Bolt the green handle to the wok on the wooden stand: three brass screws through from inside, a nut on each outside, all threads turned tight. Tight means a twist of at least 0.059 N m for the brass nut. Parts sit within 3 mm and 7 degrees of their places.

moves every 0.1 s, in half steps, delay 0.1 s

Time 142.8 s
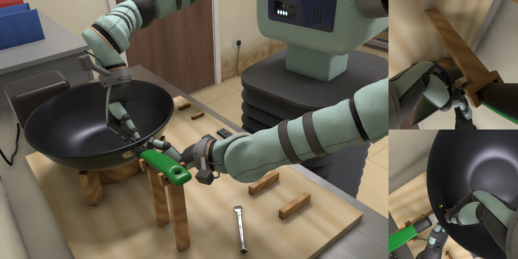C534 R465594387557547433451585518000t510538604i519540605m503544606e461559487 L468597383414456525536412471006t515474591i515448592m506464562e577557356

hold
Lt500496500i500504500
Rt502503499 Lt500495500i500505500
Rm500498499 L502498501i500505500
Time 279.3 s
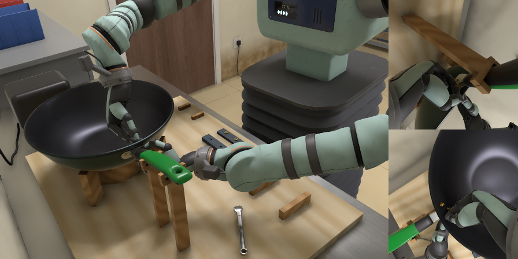C534 R465594386557546432451586517000t511541602i517538603m503542605e461559486 L467597384429438534567426507000t515470590i516454592m505464561e582583366

L501498496442472549500t500494498i501507496m500500497
L502500497465482529500
L503500500490494510500t501496498m500500497
Lt500497499i501505497
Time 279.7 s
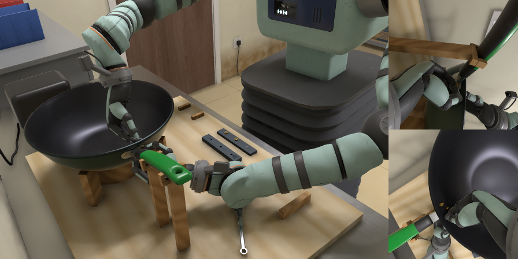C534 R465594386558546432451586517000t511541602i517537603m503542605e461559486 L467597384441434546581455538000t515469590i516454592m505463558e580590373

L504496498i501506497m500500497
L504496498t500496498i501507496
Lt500497499i501504498m500500499
L506496499t500499500i500501500m500500501
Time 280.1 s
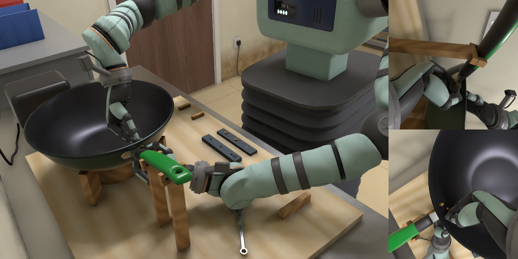C534 R465594386558546432451586517000t511541602i517537603m503542605e461559486 L467598384442433546581456539000t515469590i516454592m505463555e580591373

Lt500501500i500499500
Lt500502500i500498500
L503494500510506493500t500504500i500498499m500500501
L504494501535516471500t500504500i500498499
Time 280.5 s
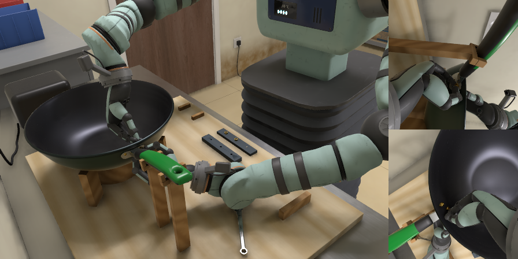C534 R465594386558546432451586517000t511541602i517537603m503542605e461559486 L468598384442433546581456539000t515470590i515452593m505463556e580591373

L504496501555524454500i500497499
L504496501560524448500t500501500
L503494502560524445500i499497500m500500501
L503494502559524442500m500500503
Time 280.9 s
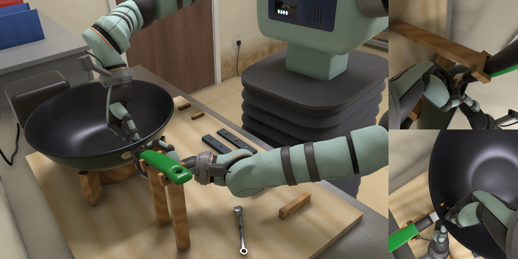C534 R466594386557546432451586517000t511541602i517537603m503542605e461559486 L468597384428438532567426506005t515473590i515449592m505463556e583582365

L503494500549518449500i500499500m500500504
L502496497523510473500m500500504
L503496500504504491500m500500503
Lt500501501
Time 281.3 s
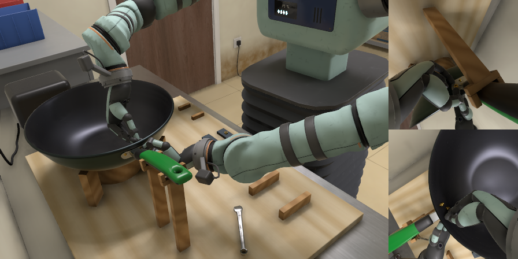C534 R465594386558546432451586517000t511541602i517537603m503542605e461559486 L467598383414456524537412470005t515473590i515447592m505464560e578560357

hold
Lt500496500i500505500m500500501
L500498500
Li501505500
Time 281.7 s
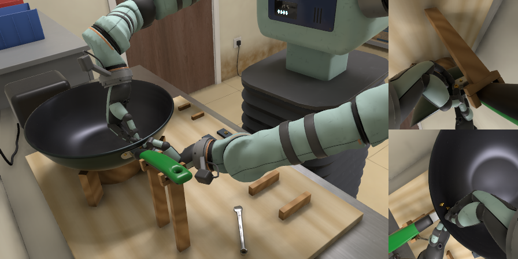C534 R466594386557546432451586517000t511541602i517537603m503542605e461559486 L468597384413456525536412471005t515473591i515448592m505464562e578560357

L502498501t500497500i501505500
Lt500502500i501505500
Li500503500
L502498501491496511500t500498498i500502498
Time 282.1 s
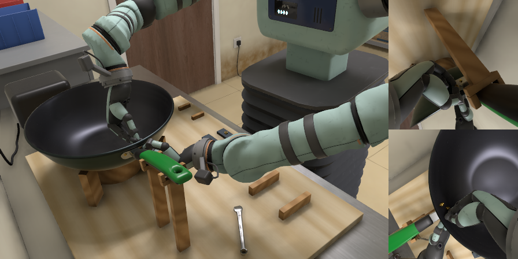C534 R466594386557546432451586517000t511541602i517537603m503542605e461559486 L467598383413456525536412471000t515471591i516454592m505464562e578560357

L499498502469488534500t500496498i500503497m500500498
L498498499450482552500t501495498i501504497
L501500496442478556500m500500497
L501500496439474557500t500495499i501505498m500500497
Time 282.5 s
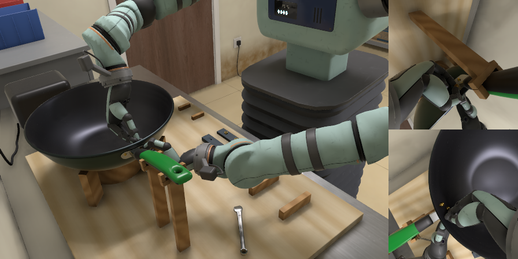C534 R466594386557546432451586517000t511541602i517537603m503542605e461559486 L467597384423444530557418493000t515471590i516454591m506464561e582575361

L501498496439472554500t500495498i501506497
L501498498449476544500t500494498i501507497m500500497
L503498500472488524500
L504498501492496507500t501494497i501508495m500500498
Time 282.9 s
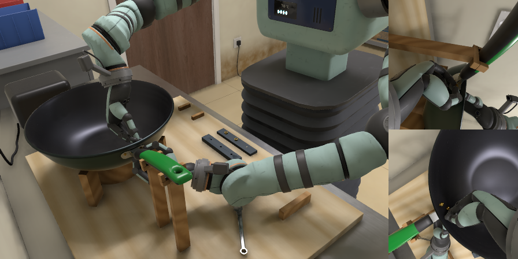C534 R465594386558546432451586517000t510541602i517537603m503542605e461559486 L467598384441433546581454537000t515470590i516454592m506464557e579590373

Lt501493496i502509494m500500498
Li502510494
Lt501492496m500499498
L503494500t501496498i501506497m500500499
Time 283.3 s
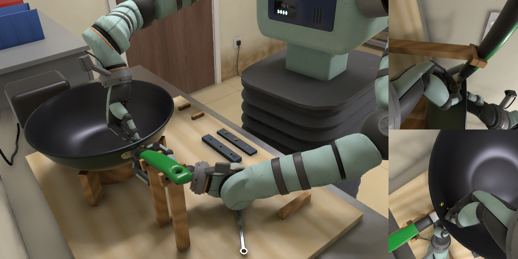C534 R466594386558546432451586517000t510541602i517537603m503542605e461559486 L467598384442433546581456539000t515469590i517454592m506464555e580591373

Lt500499500i499501499m500500501
L504494501t500501500i499499500
Lt500502500i499498500
L503494502513506490500t500504500i499498500
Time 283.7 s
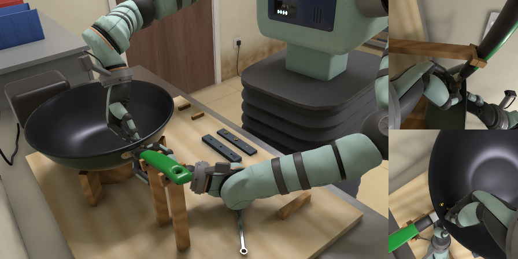C534 R465594386558546432451586517000t510541602i517537603m503542605e461559486 L468597384442433546581456539000t514469590i516452593m506463555e580590373

L503494502537518471500t500504500i499498499
L504494501555524454500i499497499
L504496501561524446500i499497499
L503496502561524443500
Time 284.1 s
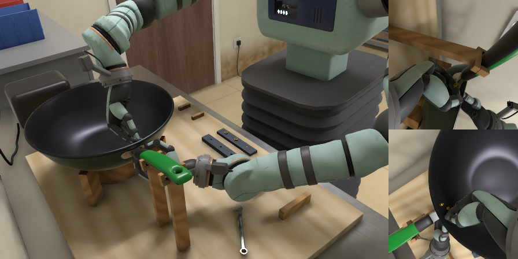C534 R466594386558546432451586517000t510541602i517537603m503542605e461559486 L468597384433435536573433516004t514473590i515450592m506463556e583585367

L503496502558524441500i500498500m500500503
L503496500545518451500i500499500m500500504
L502494497522508474500m500500504
Lm500500503
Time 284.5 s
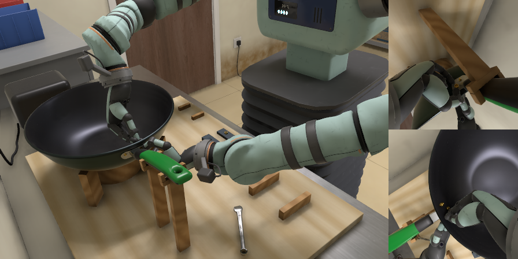C534 R466594386557546432451586517000t510541602i517537603m503542605e461559486 L467598384415454525540412473006t514474590i515447592m506463558e579563357

Li500501500m500500503
hold
L502498501t500496500i500505500
L502500501
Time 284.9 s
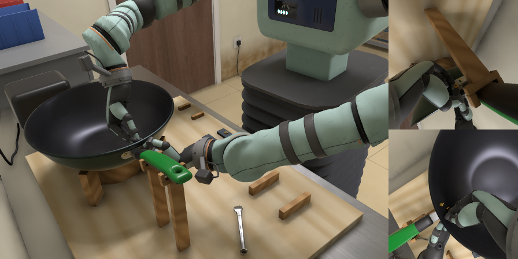C534 R466594386557546432451586517000t510541602i517537603m503542605e461559486 L467597383413456524536412471006t514474590i515447592m506464562e578560357

Li501505500
Lt500500501i501505500
Lt500502500i500505500
Li500505500
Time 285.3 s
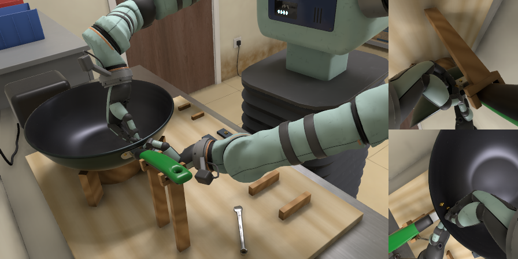C534 R466594386557546432451586517000t511541602i517537603m503542605e461559486 L467598383413456524537412471000t514471591i516453592m506464562e578560357

L499498502489496511500t500497498i500502498
L499498502466488537500t501496498i501502497m500500498
L501498498449482554500t501494498i501504497m500500497
L501500496442476556500t501494499
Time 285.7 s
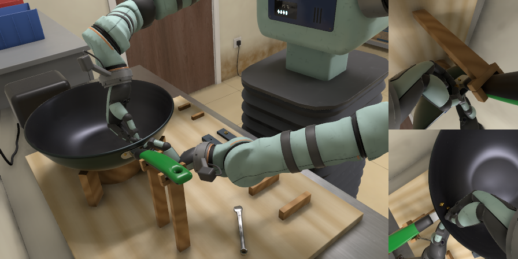C534 R466594386557546432451586517000t510541602i517537603m503542605e461559486 L467597384423443530558419494000t515471590i516454591m506463560e582575361

L501500496439474557500i501506497m500500497
L501498496437472555500t501494498i501507497m500500497
L501498498450476542500t501494497i502508496
L503498500475488519500i502509495m500500497
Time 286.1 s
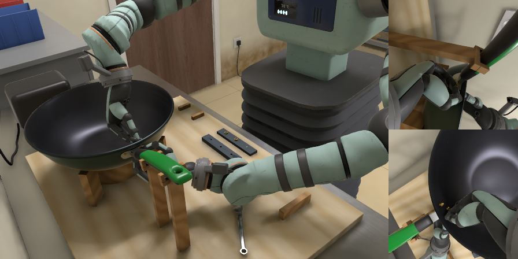C534 R465594386558546432451586517000t510541602i517537603m503542605e461559486 L467598384441433545580453536000t514470590i516454592m506463557e580589372

Lt501493496
Lt502492496i500511493
L503494500502500501500m500499498
L503494500
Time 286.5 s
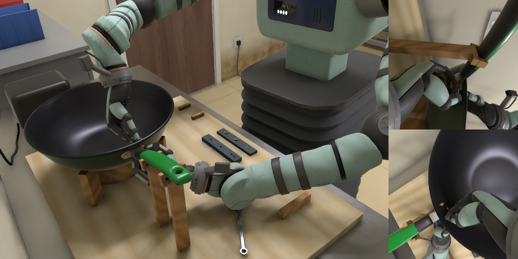C534 R466594386558546432451586517000t510541602i517537603m503542605e461559486 L467598384441434546581456539000t514469590i516454592m506463555e579590373

hold
hold
Lt501496498i501505497
L504494501t500499500i500501500
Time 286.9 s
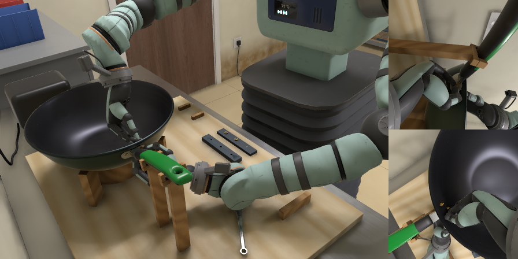C534 R466594386558546432451586517000t510541602i517537603m503542605e461559486 L467598384441433546581456539000t514469590i515454592m506462554e579590373

Lt500501500i500499500
L503494502504502498500t500502500i500498500e503502500
L503494502526512479500t500504500i500498499e513488483
L504496501552522459500t500504500i500498499
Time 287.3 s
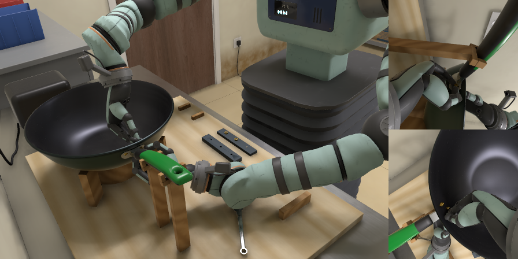C534 R466594386558546432451586517000t510541602i517537603m503542605e461559486 L468597384439433543579447531002t514471590i515451592m506462554e581589371

L504496501562526449500i499495499m500501503
L505496504560526445500m500501506
L503494502558524441500m500501506
L503494500553520444500i500499500m500500505
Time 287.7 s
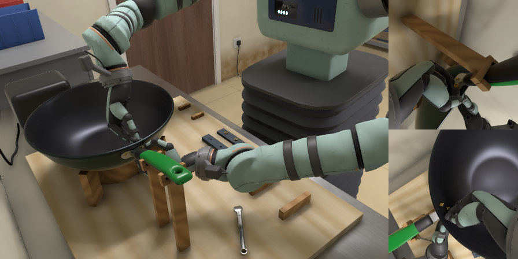C534 R466594386557546432451586517000t510541602i517537603m503542605e461559486 L468597384423444529556418491006t514473590i515447591m506464557e583578362

L502496497532512464500i500501500m500500503
Lt501500500m500500502
hold
hold
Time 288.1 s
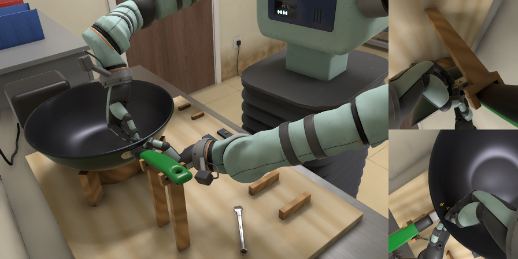C534 R466594386558546432451586517000t510541602i517537603m503542605e461559486 L467597383414456524537412470006t514474590i515447592m506464561e578560357

Lm499500501
hold
Lt500497500i501504500
L502498501t500496500i501505500
hold
L502498501t500497500i500505500
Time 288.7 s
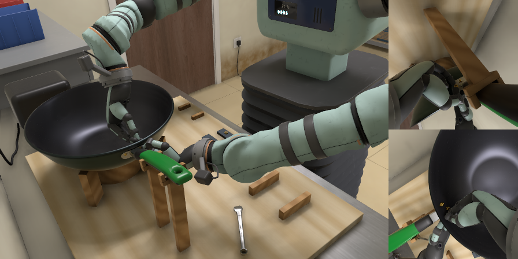C534 R466594386557546432451586517000t510541602i517537603m503542605e461559486 L467597383414456525537412471001t515471590i516451592m505464562e578560357

Lt500502500i500505500
Li500505500
L500498503492498507500t500500499i500501499
L499498502471490531500t500496498i501503497m500500499
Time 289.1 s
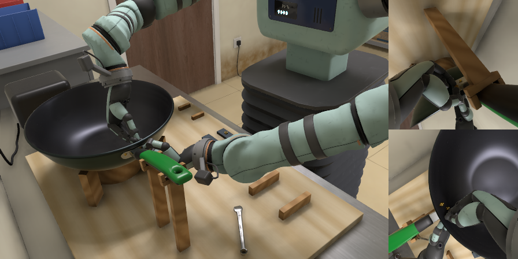C534 R466594386558546432451586517000t510541602i517537603m503542605e461559486 L467598384414455525539412473000t515472590i516455592m505464562e578562357

L500500500451482551500m501500498
L501500496442476556500t500494498i501504498m501500497
L501500496439474557500i501505497
L501500496437472555500i501506497m500500497
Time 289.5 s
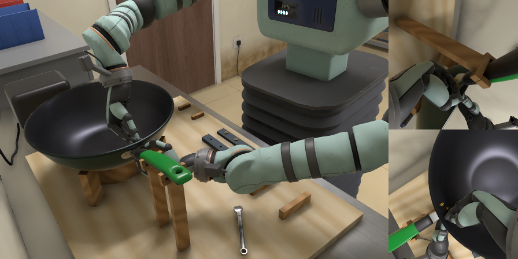C534 R466594386557546432451586517000t510541602i517537603m503542605e461559486 L467597384430438535568428509000t515470590i516454591m506464560e582580364

L501500496446476547500t501494498i501507496m500500497
L502498497471486525500i501508496
L504498498m500500497
Li501507497
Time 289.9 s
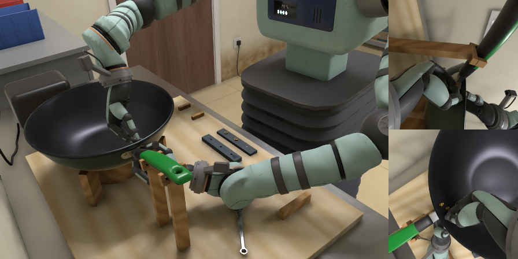C534 R465594386558546432451586517000t510541602i517537603m503542605e461559486 L467597384442433547581456538000t515469590i516454592m506464557e579590373

Li502507496m500500498
L504496498500500500500t501493496i502508495m500499498
Lt501496498i501505497m500500499
L505494496t500499500i499501499m500500501
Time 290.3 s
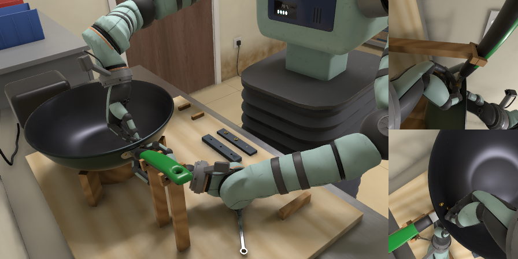C534 R465594386558546432451586517000t510541602i517537603m503542605e461559486 L467598384442434547581456539000t515469590i518454593m506463554e579591373

L505494496t500501500i498499499
Lt500502500i499499499
L506496499513506490500t500503500i499498499
L504496501539516469500t500504500i499498499
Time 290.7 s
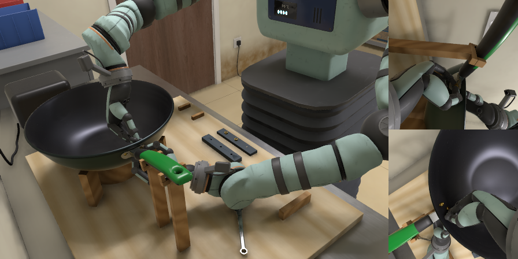C534 R465594386558546432451586517000t510541602i517537603m503542605e461559486 L468597384440434545580452536001t515471590i516452592m506463555e580590372

L504494501558524454500t500504500i499495499m500500502
L506494502563526447500t500502500i499495499m500500505
L503496502560524445500i499496500
L503496502557524443500i500499500m500500504
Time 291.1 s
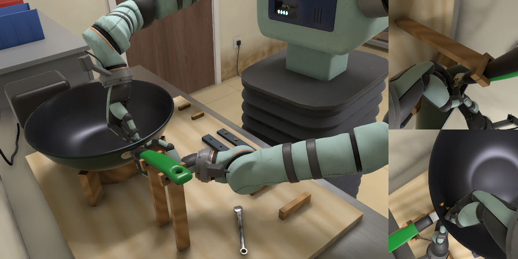C534 R466594386557546432451586517000t510541602i517537603m503542605e461559486 L468597384425440530562421498006t515474590i515447591m506464558e583581364

L503494500545518451500m500500503
L502494497522508474500i500501500
L501496498
hold
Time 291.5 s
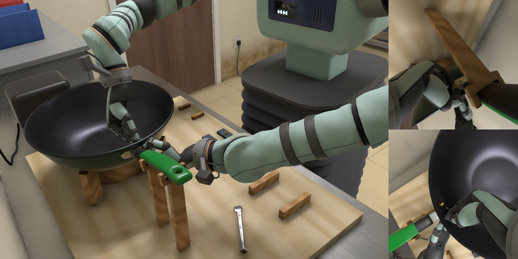C534 R466594386558546432451586517000t510541602i517537603m503542605e461559486 L467597383414455524537412470006t515474590i515447591m506464562e578561357

hold
hold
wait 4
L503498500501500498500
hold
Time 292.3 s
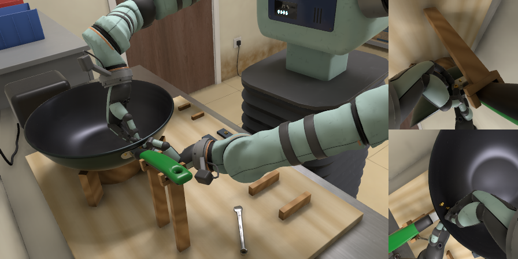C534 R466594386557546432451586517000t510541602i517537603m503542605e461559486 L467597383414456524537412470006t515474590i515447591m506464562e578560357

hold
L502496501
Lt500497500i500504500
L502498501t500496500
L502500501i501505500
Lt500497500i501505500
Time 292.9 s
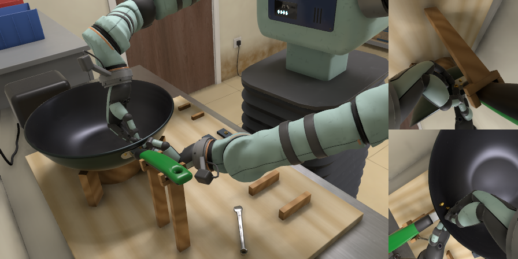C534 R466594386557546432451586517000t510541602i517537603m503542605e461559486 L467597384414456524536412470003t515472590i515449592m506464562e578560357

Lt500502500i501505500
Li500505500
L500498500491498508500t500500499i500501500
L499498502470490533500t500497499i500502498m500500499
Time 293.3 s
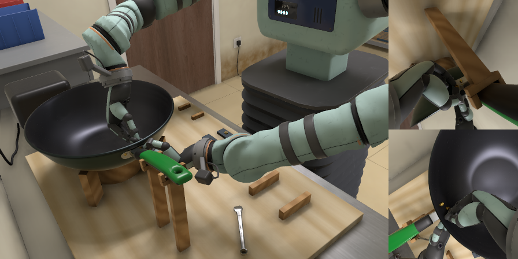C534 R466594386557546432451586517000t510541602i517537603m503542605e461559486 L467598384414456524536412470000t515472590i516455592m506464562e578560357

L500498500451482551500t501496499m500500497
L501500496442476556500t501495499i501504498
L501500496439474557500m500500497
L501498496439474554500t500495498i501506497m500500497
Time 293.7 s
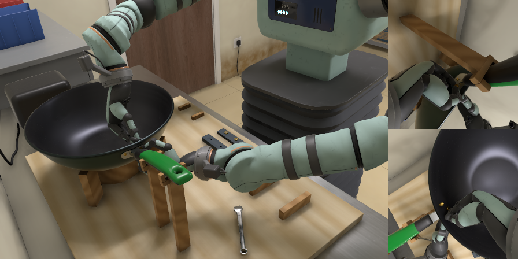C534 R466594386557546432451586517000t510541602i517537603m503542605e461559486 L467597384430438535569428510000t515470590i516454592m506464560e582584367

L500498497448476546500i501507496
L501498498471486525500t500497499i501506497m500500497
L503496500491494508500
Lt500496498m500500497
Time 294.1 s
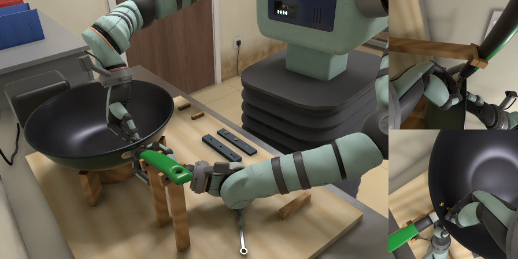C534 R465594386558546432451586517000t510541602i517537603m503542605e461559486 L467598384441434546581455538000t515470590i516454592m506464557e579590373

Lt500495498i501507496
Lt501494497i502508495m500499498
Lt500496498i501505497
L504494501t500499500i500501500m500500501
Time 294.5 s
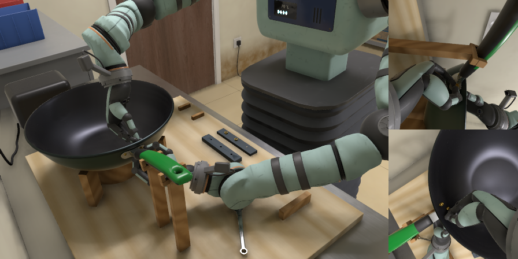C534 R465594386558546432451586517000t510541602i517537603m503542605e461559486 L467598384441433546581456539000t515469590i516454592m506463554e580590373

Lt500501500i499499500
Lt500502500i499499500
L504496501510506493500t500504500i499498499
L504496501535516471500t500504500i500498499
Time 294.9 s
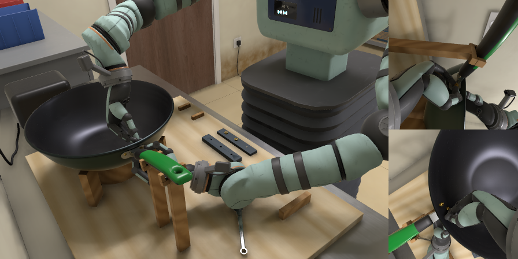C534 R465594386558546432451586517000t510541602i517537603m503542605e461559486 L468597384441433546581455538000t515470590i515452592m506463555e580590372

L504494501555524454500i500497499
L504496501560526448500i500497500
L503496502560524445500
L503496502558522441500m500500503
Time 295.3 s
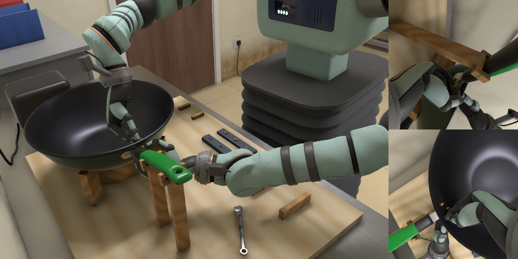C534 R466594386557546432451586517000t510541602i517537603m503542605e461559486 L468597384429438533567426505005t515473590i515449591m506463555e583581364

L503496500547518448500m500500505
L502496497523510473500m499500505
L502494497506504492500m499500504
Lm500500503
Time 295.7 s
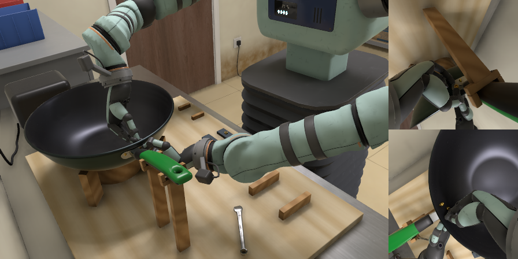C534 R466594386558546432451586517000t510541602i517537603m503542605e461559486 L467598384414456524537412471006t515474590i515448592m506464559e578561357

L502496501m500500502
L502498501
Lm500500501
hold
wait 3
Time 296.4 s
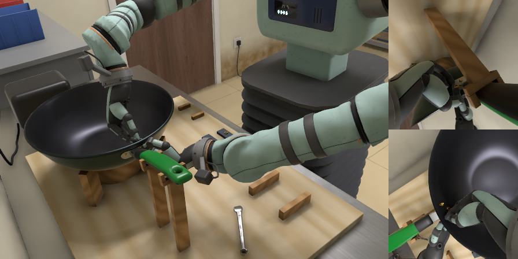C534 R466594386557546432451586517000t510541602i517537603m503542605e461559486 L468597383414456525536412471006t515474590i515448592m505464562e578560357

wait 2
L502498501t500498500i500503500
L502500501t500496500i500505500
hold
L502498501t500497500i501505500
Lt500502500i501505500
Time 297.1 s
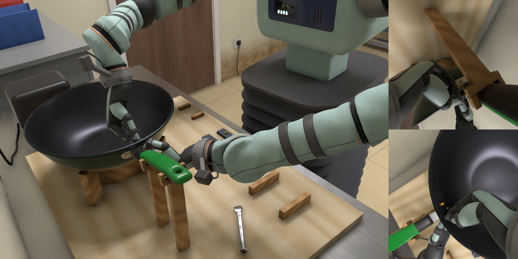C534 R466594386557546432451586517000t510541602i517537603m503542605e461559486 L467598384414456525537412471001t515471590i515452592m505464562e578560357

L500498500496498505500i501505500
L499498502475490526500t500499499i500501499
L499498502455484549500t500496499i500502498m500500498
L500500497445478556500
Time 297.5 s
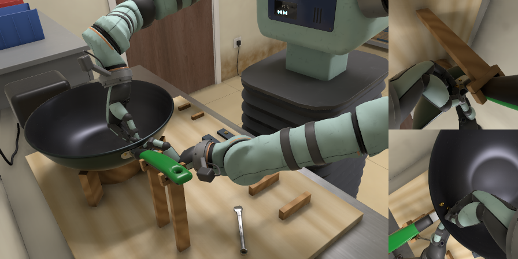C534 R466594386558546432451586517000t510541602i517537603m503542605e461559486 L467597384419448527549415484000t515472590i516455592m505464562e580566358

L501500496439474557500t501495499i501505498m500500497e509602557
L501498496437472555500t500495498i501506497m500500497
L501498496442474549500t500495498i501507496
L502498497465484529500t500494497i501508495m500500497
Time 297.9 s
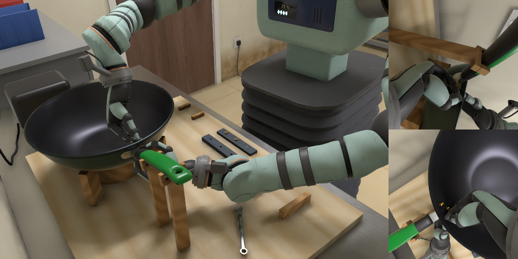C534 R465594386557546432451586517000t510541602i517537603m503542605e461559486 L467597384438434542578445530000t515470590i516455592m505464559e582587369

L504498498490494510500i502507496
L504498498t501494497i502508496m500500497
Lt501493497i502509495
Lt501493497m500500498
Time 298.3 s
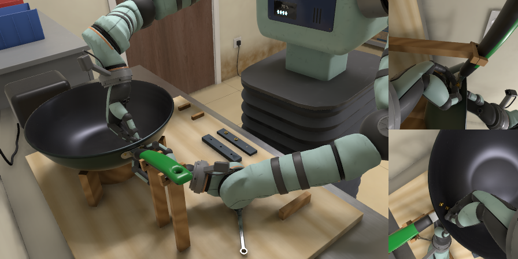C534 R465594386558546432451586517000t510541602i517537603m503542605e461559486 L467598384442434546581456539000t514469589i519455592m505463556e580591373

Lt501495498
L505494496500500500500t501499499i502502499m500500501
L506494499t501501500i503499501
Lt501502500i503498500
